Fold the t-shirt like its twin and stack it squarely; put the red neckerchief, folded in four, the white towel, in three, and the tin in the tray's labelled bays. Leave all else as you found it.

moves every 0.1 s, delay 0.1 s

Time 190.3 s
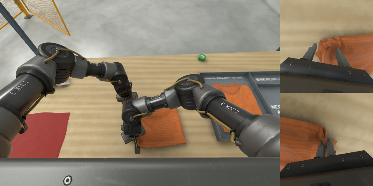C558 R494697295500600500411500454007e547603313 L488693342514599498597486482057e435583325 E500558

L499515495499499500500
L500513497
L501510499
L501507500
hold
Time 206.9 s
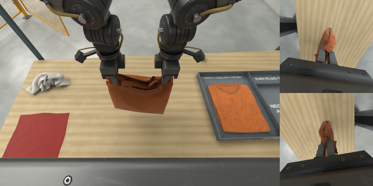C558 R525609329500600500502500400007e582518325 L478609329500600500500500600009e421516322 E500558

R502499499 B500500472
L502499500 B500500466
B500500459
R501500500 B500500453
B500500448
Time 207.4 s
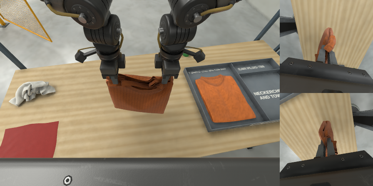C558 R525609329500600500502500400007e580518326 L478609329500600500500500600009e420516321 E500558

B500500443
R502499499 L501500499 B500500438
R502499499500501500500 B500500434
B500500430
L501499499500501500500 B500500426
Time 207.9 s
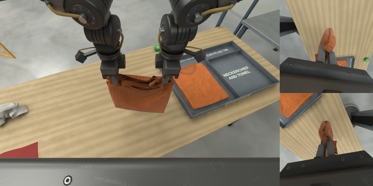C558 R525608329500600500502500400007e583518324 L479609329500600500500500600009e422516323 E500558

R500500499 B500500422
B500500421
B500500419
B500500417
B500500416
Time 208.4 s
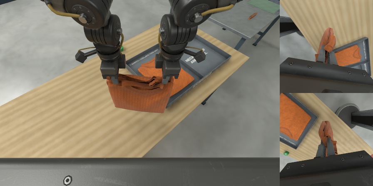C558 R525609329500600500502500400007e579518327 L479609329500600500500500600008e419516320 E500558

B500500418
B500500418
B500500418
B500500420
B500500423
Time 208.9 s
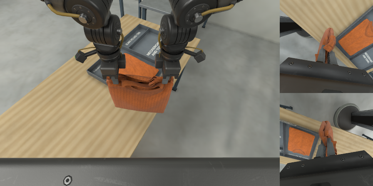C558 R525609329500600500502500400007e579518326 L479609329500600500500500600008e419516320 E500558

B500500426
B500500430
B500500433
B500500439
B500500443
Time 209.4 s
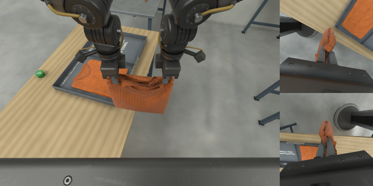C558 R525609329500600500502500400007e582518324 L479609329500600500500500600008e422516323 E500558

B500500448
L499500500 B500500455
B500500459
B500500467
B500500473
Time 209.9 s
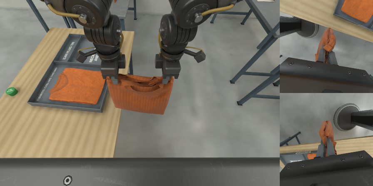C558 R525609329500600500502500400007e581518325 L478609329500600500500500600008e421516322 E500558

R498499500 B500500480
L498499499 B500500487
B500500494
B502500498
B507500500
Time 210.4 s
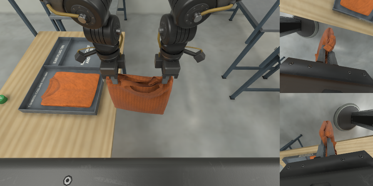C558 R525608329500600500502500400007e582518324 L478608329500600501500499600008e422516323 E500558

B514500501
B521500501
B528500500
B533500500
R500501502 B538500500
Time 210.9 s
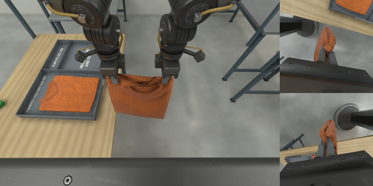C558 R525608329500600500502500400007e582518322 L478609329500600500500500600008e422516321 E500558

B544500500
L500500500500500500500 B550500499
L500501502 B553500499
B558500500
B561500500
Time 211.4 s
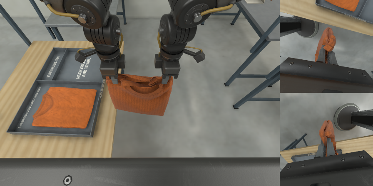C558 R525608329500600500502500400007e582518321 L478609329500600500500500600008e422516320 E500558

B563500499
B566500499
B568500499
B568500499
B569500500
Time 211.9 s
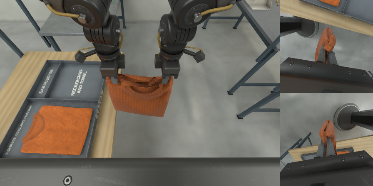C558 R525608329500600500502500400007e582518321 L478609329500600500500500600008e422516319 E500558

B567500500
B567500499
B564500499
B562500500
B560500500
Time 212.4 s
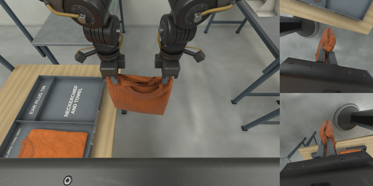C558 R525608329500600500502500400007e582518321 L478609329500600500500500600008e422516319 E500558

B556500499
B551500499
B547500500
B542500500
B536500500
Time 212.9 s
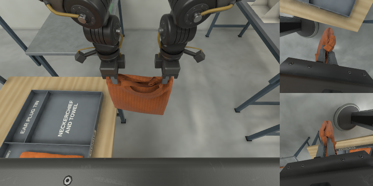C558 R525609329500600500502500400007e582518324 L478609328500600500500500600008e422516322 E500558

B530500500
B524500500
B517500499
B510500500
B504500500
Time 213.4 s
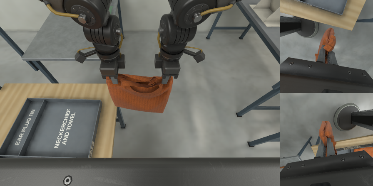C558 R525609328500600500502500400007e582518323 L478609328500600500500500600008e422516322 E500558

B501500503
B500500510
B500500518
B500500524
R498500501 L497500501 B500500530
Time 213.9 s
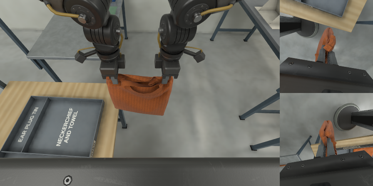C558 R525608329500600500502500400007e582518324 L478609329500600500500500600008e421516323 E500558

B500500537
B500500543
B499500550
B499500555
R499500500 B500500559
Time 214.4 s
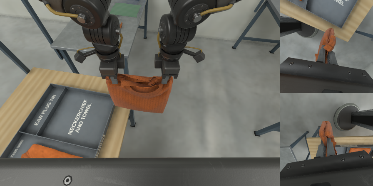C558 R525608329500600500502500400007e582518324 L478609329500600500500500600008e421516323 E500558

R499500500500499500500 B500500564
B500500569
L499500500500499500500 B500500572
R499499499 B500500575
B500500579
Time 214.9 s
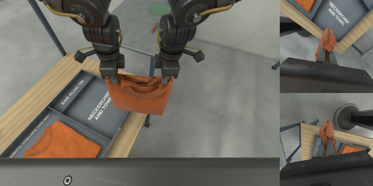C558 R524609329500600500502500400007e582519324 L478609329500600500500500600008e421516323 E500558

L499499498 B500500581
B500500582
B500500584
B500500584
B500500583
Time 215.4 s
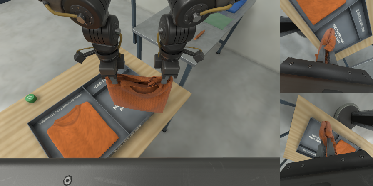C558 R524609329500600500502500400007e582518324 L478609328500600500500500600008e421516323 E500558

B500500582
B500500582
B500500579
B500500577
B500500573
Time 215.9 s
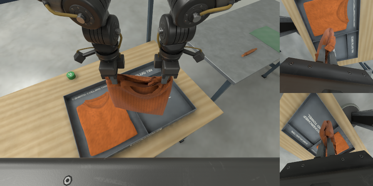C558 R525609329500600500502500400007e582518324 L478609328500600500500500600008e421516323 E500558

B500500571
B500500566
B500500560
L501499500 B500500557
B500500551
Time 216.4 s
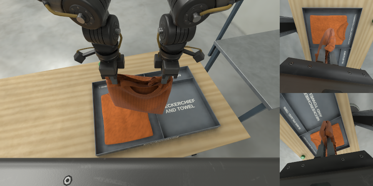C558 R525609329500600500502500400007e584518323 L478609329500600500500500600008e423516324 E500558

B500500545
B500500539
L501500500 B500500532
R502500500 B500500526
B500500519
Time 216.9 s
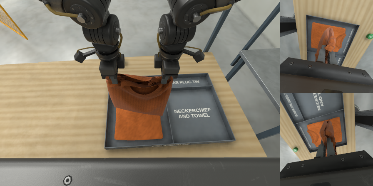C558 R525609329500600500502500400007e582519324 L478609329500600500500500600008e422516323 E500558

B500500512
R502499499 B500500506
hold
L501499499
hold
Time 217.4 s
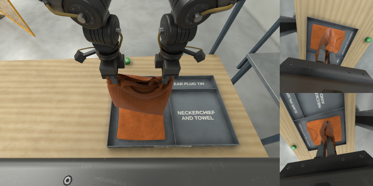C558 R525608329500600500502500400007e582518324 L478609329500600500500500600008e421516323 E500558

hold
hold
hold
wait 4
R500500497 L500500497
R500499494e499493498 L500500493
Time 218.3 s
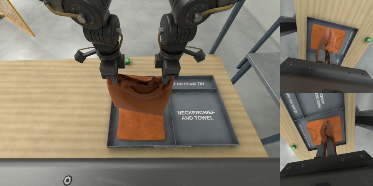C558 R525608329500600500502500400007e582518324 L478609328500600500500500600008e421516323 E500558

R501499490e498489496 L501500489
R501499486e498489496 L501500486
R501498483e499493497 L501500482
R501498481500501500500e500495498 L501500480
R501498480 L501501478
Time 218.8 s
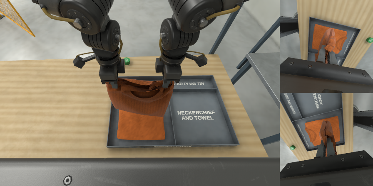C558 R525608322500600500502500400007e582514323 L479609322500600501500499600008e422516323 E500558

R501498481 L501501478
R501499480 L501501478
R501499480 L502501478
R501498480 L502501479
R501498480 L501501479
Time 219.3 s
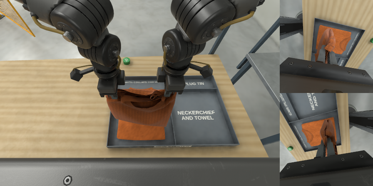C558 R526607311500600500501500400007e581513322 L479610309500600501500499600008e425515323 E500558

R501499480500501500500 L501501479
R501499480 L501500478
R501498480 L501500478
R501498480 L501501479
R502499482 L501501481e513495499
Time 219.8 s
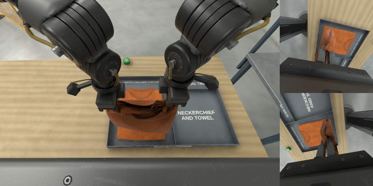C558 R526607301499600500500500400007e578511322 L480610298500600501500499600008e431515323 E500558

R501499484499500499500e490488495 L501501484e513491497
R499500486499499499500e477460480 L501501487499501501500e517474488
R500499491500500499500e468438463 L500500491e520460480
Re477453470 L499499495500499500500e514469483
R500497499500501501500 Le504486492
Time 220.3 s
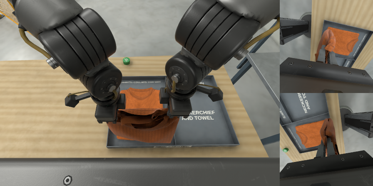C558 R527607295501600500500500400007e567492311 L480611292499600500501500600008e440502317 E500558

L500499500
hold
R501501503
Re497497499
hold
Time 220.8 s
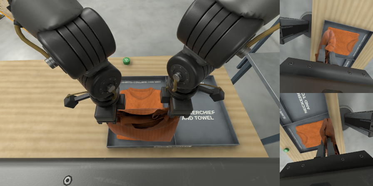C558 R527606295500600500499500400007e567492310 L480610292500600500500500600008e439501316 E500558

hold
L500500499500500500500
hold
hold
R501501500 L500501500
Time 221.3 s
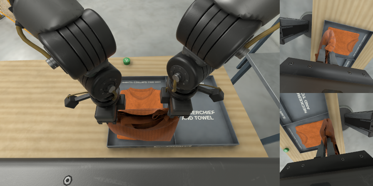C558 R527607295500600500499500400007e567492311 L480611292500600500500500600008e440502317 E500558

R500507499e500507499 L499507499e499508500
R500515499e500516499 L499515499e499516499
R500521500e500522500 L500522500e500522500
R500523501e499524502 L500524501e501523501
R500522501e499522501 L500522501e501521500
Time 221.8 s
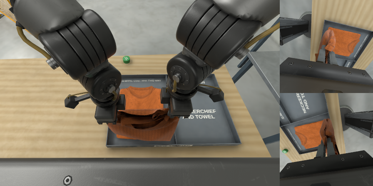C558 R527607295500600500499500400007e567493311 L481611292500600500500500600008e440504318 E500558

R500516500e501516497 L500515500e498516498
Re502507497 L500506499e498507498
hold
hold
hold
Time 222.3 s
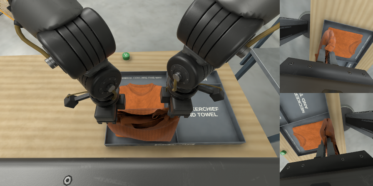C558 R527606295500600500499500400007e567491311 L480610292500600500500500600008e440502317 E500558

hold
hold
hold
hold
hold
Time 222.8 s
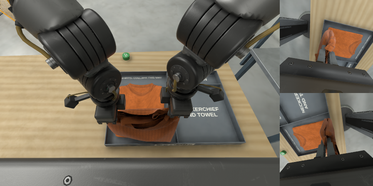C558 R527606295500600500499500400007e567492311 L480611292500600500500500600008e440502317 E500558

hold
hold
hold
Re497497497
Re492491492
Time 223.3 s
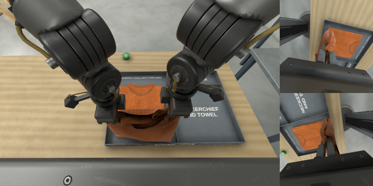C558 R527607295500600500499500400007e567491310 L480611292500600500500500600008e440502317 E500558

Re488486488
R499501500e488490490 L499501499
R498504501e492498498 L498503499499500500500
R497508503 L497506500498500500500
R496512506 L497509500497499500500
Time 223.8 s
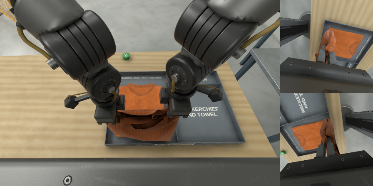C558 R526608296500600500499500400007e562488308 L480612292500600499501501600008e439503318 E500558

R496515508500499499500 L496513501497499500500
R497517509 L497516503497500500500
R497518510 L497517506497500500500
R499518513 L499517509
R501516516 L500515513
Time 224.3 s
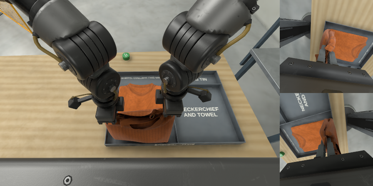C558 R525618302501600500500500400007e559497315 L479621295500600493500507600008e436513323 E500558

R502513518e513521514 L501513517
R501512519e518524516 L501511519
R501512520e518526515 L501511519
R501511520e514522512 L501510520
R501511520e509517508 L500511520
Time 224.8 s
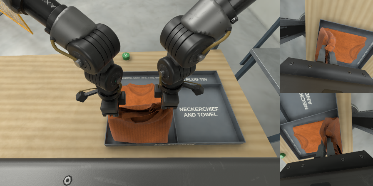C558 R525624312500600500500500400007e566509322 L479627305500600493500507600008e433519325 E500558

R500512519500500500500e505513506 L500511519
R500513519499500500500e507515507 L500512518499500500500
R501513518498500500500e511521509 L500512519
R501513518498500500500e512523509 L501513519
R502514518498500500500e505518506 L501513520
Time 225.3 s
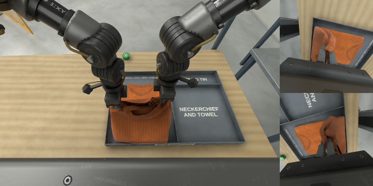C558 R525631322500600497500497400007e571519326 L479633315500600492500508600008e431525327 E500558

R501514518498500500500e503515505 L501513519
R500513518498500500500e502516505 L500512518
R500513518498500500500e506522506 L500513518
R501514517498500500500e505521505 L500513519499499500500
R501514517498500500500e500518504 L501513519
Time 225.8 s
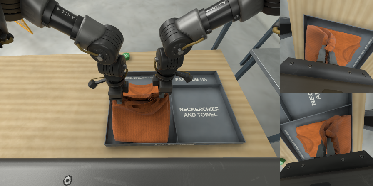C558 R526639331500600492500492400007e573529329 L479640325500600491500509600008e431531329 E500558

R501514517498500500500e499518504 L500514518499500500500
R500515516498500500500e500521504 L500514516498500500500
R500516515497500500500e500524504 L500515516497500499500
R501517515497500499500e495519503 L501516516497500499500
R501517515497500500500 L500516516497500500500e503521502
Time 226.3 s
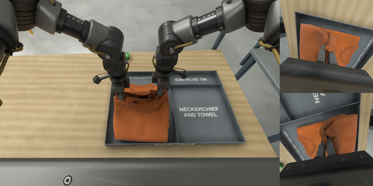C558 R526647340501599487500487401007e572539330 L479648334501599487501513599008e433538330 E500558

R500517515497499500500 L500516515497500500500e503523502
R500515515497499500500e494521502 L500515514497499500500e504519502
R501516515497500500500e494523502 L501515515497499500500e507519501
R502518514497501500500e491521502 L501516515497500500500e506522501
R501517515497500499500e485515500 L501516516497500500500e508522500
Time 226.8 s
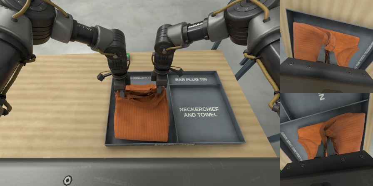C558 R526656347501598481500481402007e567549331 L480657342501598481500519598008e435549331 E500558

R500517514497500499500e482514499 L500517515497500500500e512520499
R499517513497500500500e482515499 L500516514497500500500e513519498
R500517513497500500500 L500516514497500500500e514521497
R501520511497500500500 L500519512497499500500e516525498
R501519513497500500500 L501518513497499500500e519524497
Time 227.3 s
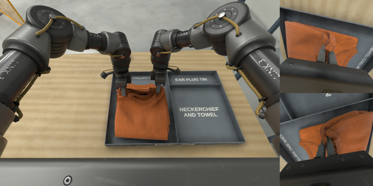C558 R526665354501597475500475403007e557559331 L480665349501597475500525597008e443561330 E500558

R501519513497500500500 L500518513497500500500e523525495
R500518511497500499500 L500517512497500500500e526526493
R500515510497500499500 L499514511497500500500e528526491
R500512508 L500512508498500500500e527523491
R501508506e482526489 L500508506499500501500
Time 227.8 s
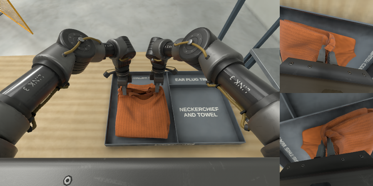C558 R527673359501595470499470405007e545572326 L480673355501595470501530595008e456574326 E500558

R501505503500500500500e486522490 L501505504499500501500
R500503499e493512495
hold
hold
hold
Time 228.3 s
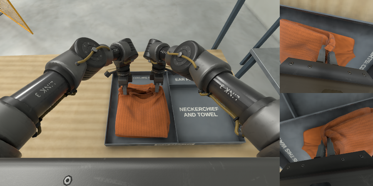C558 R527674360501595470499470405007e541578324 L480674356501595469500531595008e460576324 E500558

hold
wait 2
R500501501 L499500501501500500500
R500502503501499500500 L499501501502500500500
R500503503502500500500 L500503502503500500500
R500503503504500500500 L500504502504500500500
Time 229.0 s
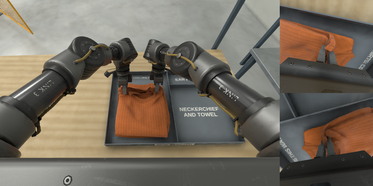C558 R526675361501596471500471404007e541578323 L480675356501596472501528596008e458576325 E500558

R501504503505500500500e508499502 L500504503504500500500
R500504504505500501500 L500504504505500500500
R500505504505500500500 L500506503506500500500
R500505504506499500500 L500505504506500500500
R500504504505499500500 L500505504506500500500
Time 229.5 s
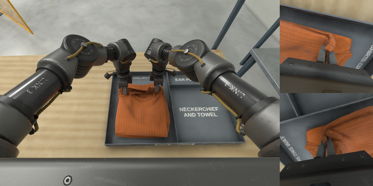C558 R526677362501598479500479402007e546578325 L480677358501598479501521598008e452575326 E500558

R500503504504500501500 L500504504505499500500
R500504504503500501500 L500504503504500500500
R500503503503500500500 L500504503503500500500
R500502502 L500504503
hold
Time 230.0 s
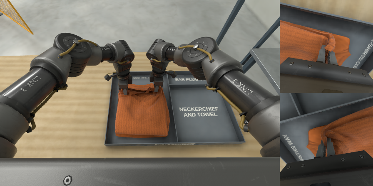C558 R526679364501599486500486401007e550577327 L480678359500599485500515599009e449575327 E500558

hold
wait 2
R500501502501500500505 L499503503502500500507
R500501503502500500513 L499504504503500500511
R500501505504500500500 L499505505504500500500
R500502506505500500527 L500505505505500500514
